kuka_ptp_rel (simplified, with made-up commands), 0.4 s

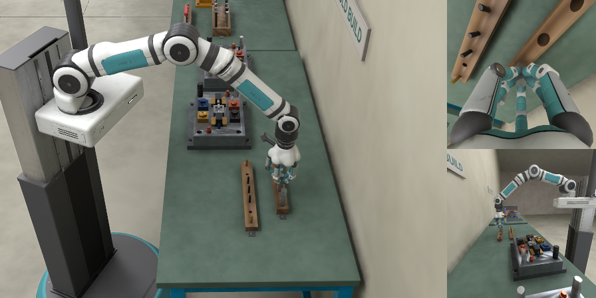R joints -19 64 68 0 48 9, 688 215 938, 0 0 -100, 98 18 0, 13, tips 0 -16 146, 15 -5 146, 8 12 147, -8 11 147, -14 -5 146. Torso joints 846. Base. Camera 1019 -1078 2164, -30 71 -64, 92 40 1

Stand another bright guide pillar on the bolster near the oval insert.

PTP_REL {A1 -0.04, A2 -1.34, A3 0.77, A4 0.00, A5 0.56, A6 0.04}
GRIP(0.0)
